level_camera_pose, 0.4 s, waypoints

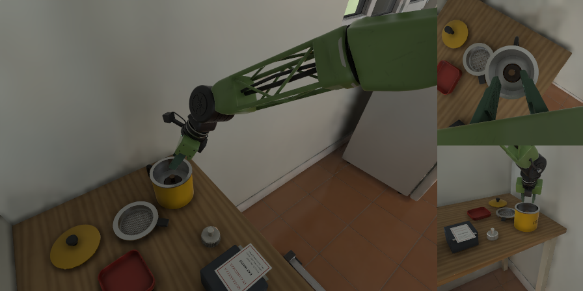R -131 504 510, -50 87 6, 11 -1 99, 39. Base. Camera 660, 0 65 76, 100 -1 0
R467626378450587506511499599039 B500500500

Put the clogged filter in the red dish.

R462647378
